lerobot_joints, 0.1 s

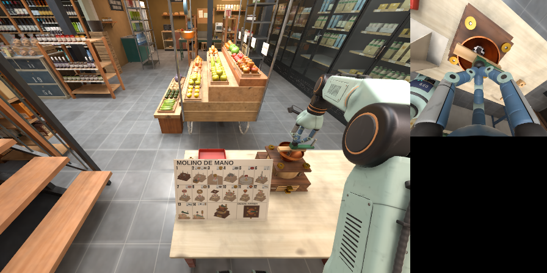R joints 23 28 66 4 77 65, 526 -222 287, 1 0 -100, 1 -100 0, 0, tips 0 -8 147, 7 3 147, -5 3 147. Torso joints 222. Base. Head 0 41. Camera 57 211 717, 75 0 -66, 0 -100 0
{"j1.pos": 23.4, "j2.pos": 28.4, "j3.pos": 65.5, "j4.pos": 4.1, "j5.pos": 76.6, "j6.pos": 65.3, "grip.pos": 0, "thumb_x.pos": 0.0, "thumb_y.pos": -7.7, "thumb_z.pos": 147.4, "index_x.pos": 6.8, "index_y.pos": 3.4, "index_z.pos": 146.9, "middle_x.pos": -5.3, "middle_y.pos": 3.3, "middle_z.pos": 147.0, "t1.pos": 221.7, "forward.pos": 0.0, "left.pos": 0.0, "turn_left.pos": 0.0, "pan.pos": -0.1, "tilt.pos": 41.4}

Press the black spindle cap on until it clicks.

{"j1.pos": 23.4, "j2.pos": 28.7, "j3.pos": 64.9, "j4.pos": 4.1, "j5.pos": 77.3, "j6.pos": 65.4, "grip.pos": 0, "thumb_x.pos": 0.0, "thumb_y.pos": -0.1, "thumb_z.pos": 144.0, "index_x.pos": -1.8, "index_y.pos": -0.7, "index_z.pos": 142.6, "middle_x.pos": 4.4, "middle_y.pos": -1.9, "middle_z.pos": 142.6, "t1.pos": 221.3, "forward.pos": 0.0, "left.pos": 0.0, "turn_left.pos": 0.0, "pan.pos": -0.1, "tilt.pos": 41.4}
